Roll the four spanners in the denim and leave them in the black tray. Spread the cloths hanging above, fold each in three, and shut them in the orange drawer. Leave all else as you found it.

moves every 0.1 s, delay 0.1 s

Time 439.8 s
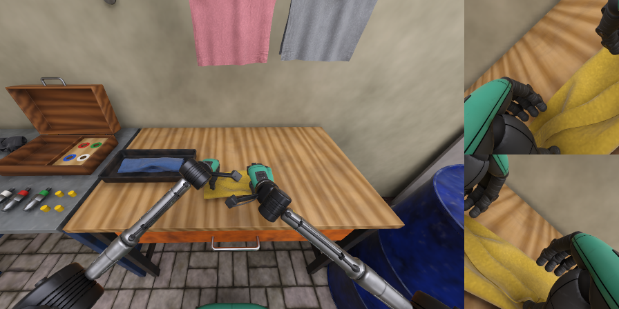C542 R520617343501590544492456589050t515515625i521579626m504579626r487580622l472582609e587599247 L484618349500599515491515402050t515486625i521421626m504420626r487420622l472418609e422598260 E500534

R500504504504500500500 L500503505
R500502509 L500501507501500500500
R501501512 L500501508
R502500511 L500500508
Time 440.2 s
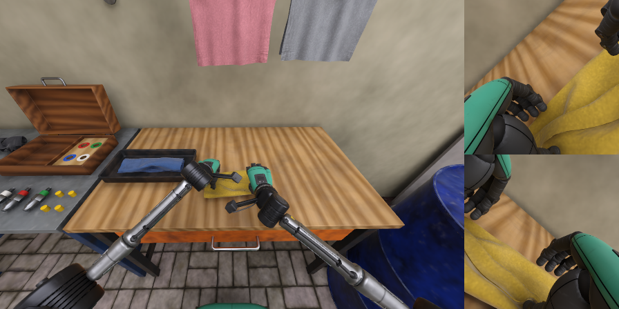C542 R520618346501587550492451587050t515515625i521579626m504579626r487580622l472582609e586600245 L484620351500598517491517402050t515486625i521421626m504420626r487420622l472418609e422599260 E500534

R501499509 L500500506e499496505
R500499505 L500499503e498497504
hold
hold
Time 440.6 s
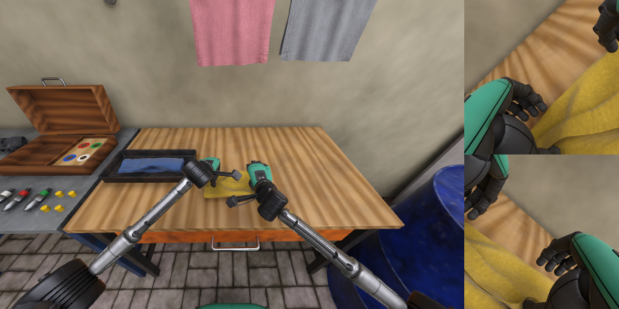C542 R521618349501587549492451587050t515515625i521579626m504579626r487580622l472582609e585600247 L484620353500598517491517402050t515486625i521421626m504420626r487420622l472418609e422598262 E500534

hold
R501500502 L500500502
R501500504 L500500505
R501499507501500500500 L500500508
R502499509 L500499510500501500500
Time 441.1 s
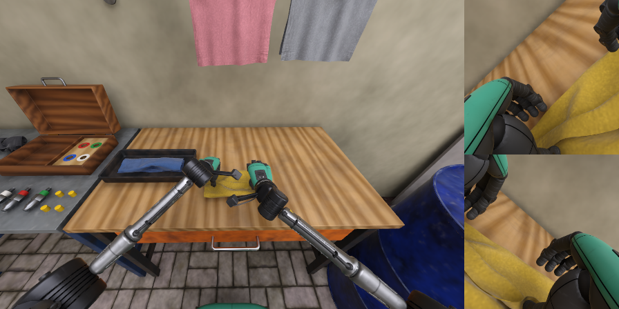C542 R521618350501587549492451587050t515515625i521579626m504579626r487580622l472582609e585600248 L484620354500598517491517402050t515486625i521421626m504420626r487420622l472418609e423598263 E500534

R502500510 L499499511
R502500511 L499499511
R502499511e500497508 L500500509
R503499510e500496508 L501499508
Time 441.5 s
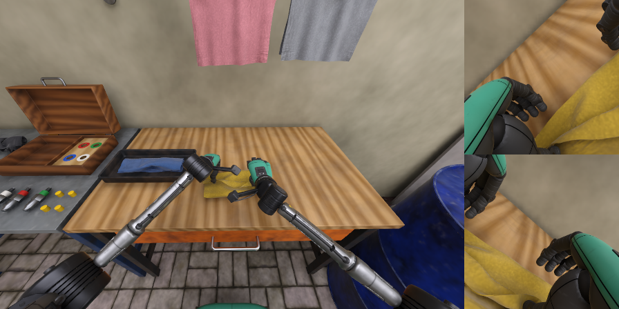C542 R522618354501586550492450586050t515515625i521579626m504579626r487580622l472582609e584599250 L484620358500599517490517402050t515486625i521421626m504420626r487420622l472418609e424596265 E500534

R502499510e499497507 L500499508
R502499510e498498506 L500499507
R501499508e498499505 L500500505
R501500505e499499504 L500499504
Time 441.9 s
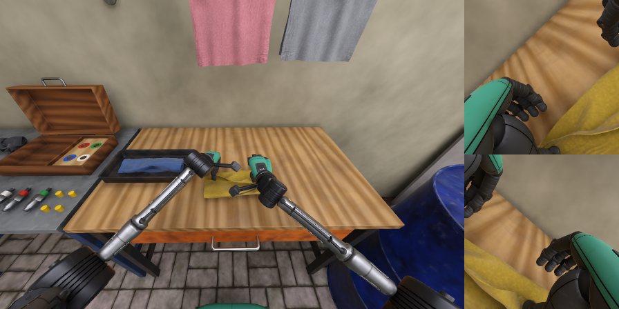C542 R523618358501586550492450586050t515515625i521579626m504579626r487580622l472582609e584598253 L484620362500599517490517402050t515486625i521421626m504420626r487420622l472418609e425596267 E500534

R501499503
hold
hold
hold
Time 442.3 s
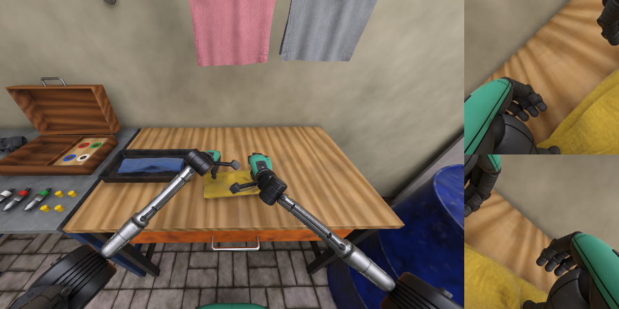C542 R523618360501586550492450586050t515515625i521579626m504579626r487580622l472582609e584598254 L484619363500598517490517402050t515486625i521421626m504420626r487420622l472418609e426595268 E500534

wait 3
R501496502499501500500 L500498504
R502491504498501500500 L500497508
R505489505496501500500 L500495508
R508491504495501500500 L501494506500500499500
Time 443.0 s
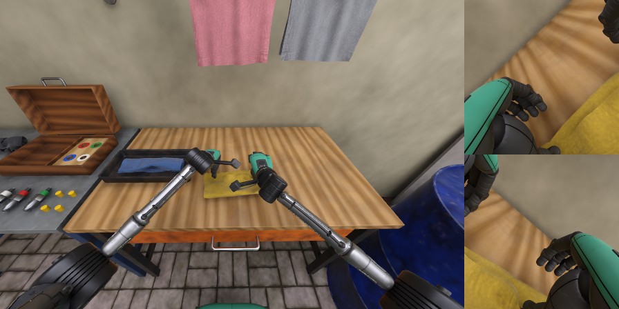C542 R523616361501587549493451587050t515515625i521579626m504579626r487580622l472582609e584597255 L484619364500598517490517402050t515486625i521421626m504420626r487420622l472418609e426595269 E500534

R511491502493501501500 L500493503499500499500
R513493501491502501500 L499493501
R516494501491502501500 L499492500499500500500
R519496500491503501500 L499493500
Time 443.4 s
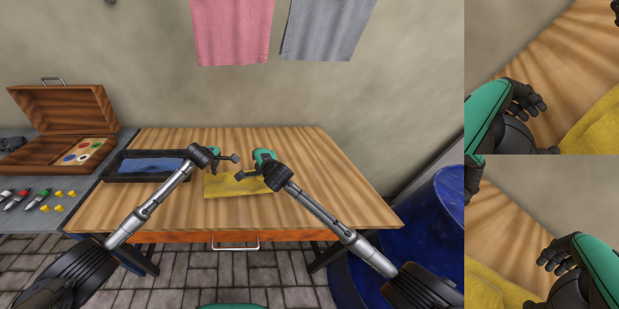C542 R527613361501592540495460591050t515515625i521579626m504579626r487580622l472582609e586595258 L484616366501599516490516402050t515486625i521421626m504420626r487420622l472418609e427594271 E500534

R522496499491503501500 L498493499499500500500
R523497498491503500500 L497493498
R523498498491502500500 L497493498499500500500
R523498497492502501500 L498495498
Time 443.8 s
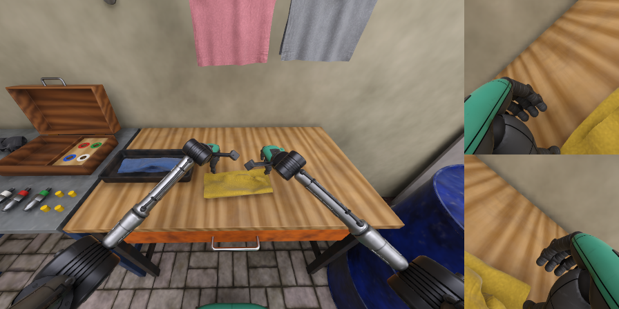C542 R536612360501596528499472596050t515515625i521579626m504579626r487580622l472582609e589592260 L483614366501599515490515402050t515486625i521421626m504420626r487420622l472418609e427593271 E500534

R520498497494502501500 L498496498499500500500
R516499497495501500500 L499497498
R509500498497501500500
hold
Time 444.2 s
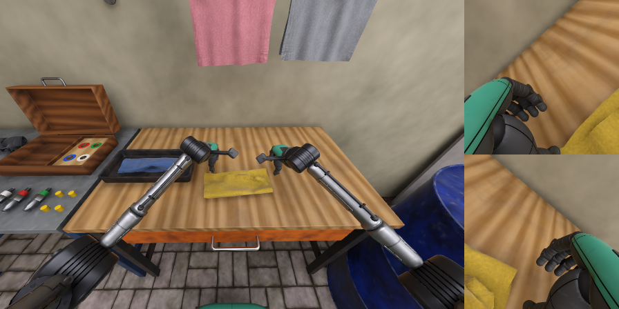C542 R544612358501598519501481598050t515515625i521579626m504579626r487580622l472582609e593590259 L482612365501599514490514401050t515486625i521421626m504420626r487420622l472418609e426593271 E500534

R500500500500500500500
hold
R500499500 L500500499t500502500i500498500m500498500r500498500l500498500
L500500496499499500500t500503500i500497500m500497500r500497500l500497500
L500501492498498500500
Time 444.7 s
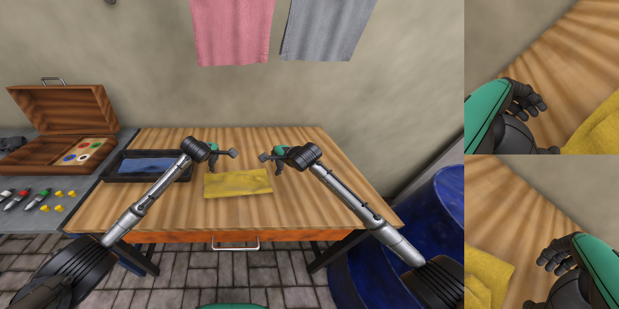C542 R545612358500598518501482598050t515515625i521579626m504579626r487580622l472582609e594589259 L482612365501599514490514401051t515486625i521420626m504420626r487420622l472418609e426593271 E500534

L500502488497497500500
L500504485496496500500
L500506483496496500500
L501507483496496500500
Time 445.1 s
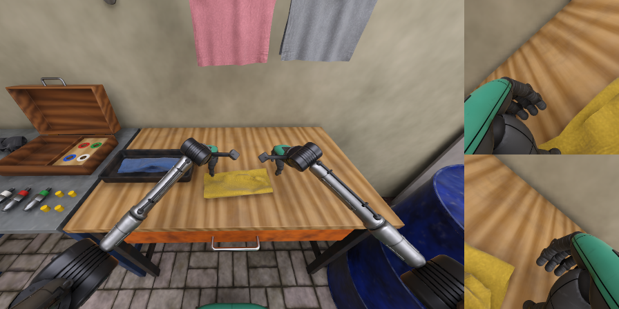C542 R545611358501598518501482598050t515515625i521579626m504579626r487580622l472582609e594589259 L482613360500599510494510401056t515488625i521418626m504418626r487418621l472415609e426594270 E500534

L500507484496496501500
L501508485496496500500
L501510485497496500500
L501511486497497500500
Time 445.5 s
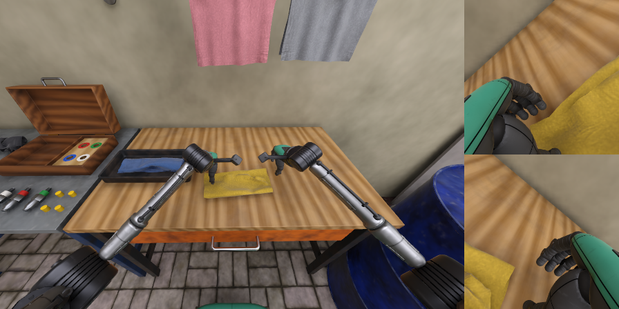C542 R545611358501598518501482598050t515515625i521579626m504579626r487580622l472582609e594589259 L482616353500600505500505400056t515488625i521418626m504418626r487417621l472415609e426596267 E500534

L500509489498497500500
L500506493
L500504497499499500500
hold
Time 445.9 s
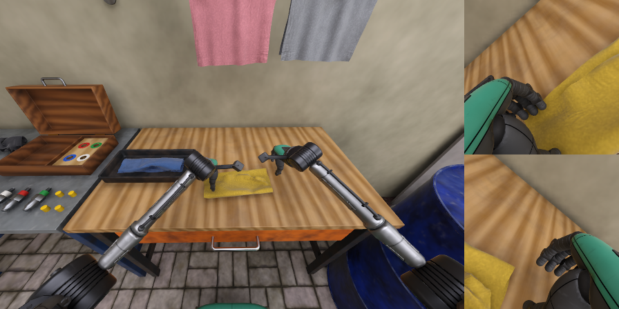C542 R545611358500598518501482598050t515515625i521579626m504579626r487580622l472582609e594589259 L482620348500600502504502400056t515488625i521418626m504418626r487417621l472415609e426598264 E500534

hold
L500499500
hold
L500500500
L500501500
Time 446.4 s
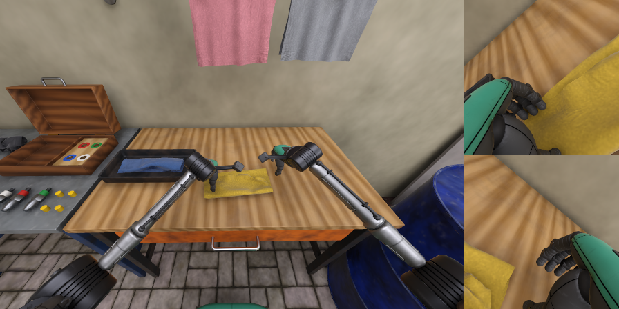C542 R545611358501598518501482598050t515515625i521579626m504579626r487580622l472582609e594589259 L482621348500600501505501400056t515488625i521418626m504418626r487417621l472415609e427598264 E500534

L500502500
hold
L500501499
L500502499
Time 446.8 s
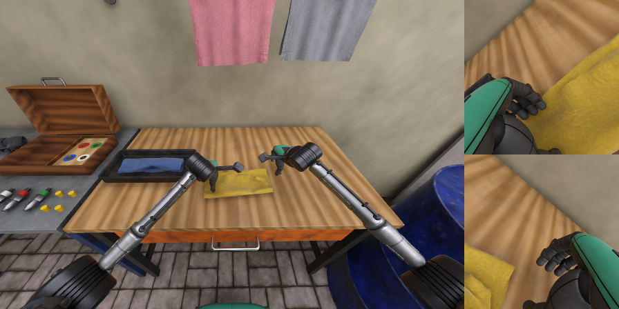C542 R545611358501598518501482598050t515515625i521579626m504579626r487580622l472582609e594589259 L482621348500600501504501400056t515488625i521418626m504418626r487417621l472415609e427598264 E500534

L500502500
hold
L500500500
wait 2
L500500500
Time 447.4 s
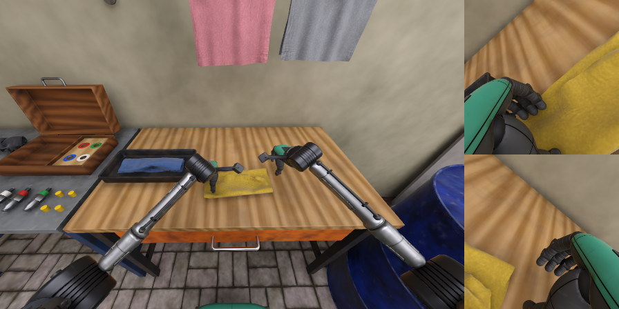C542 R545611358501598518501482598050t515515625i521579626m504579626r487580622l472582609e594589259 L482622348500600501504501400056t515488625i521418626m504418626r487417621l472415609e427598263 E500534

L500501500
L500502500
hold
L500501500
L500502500
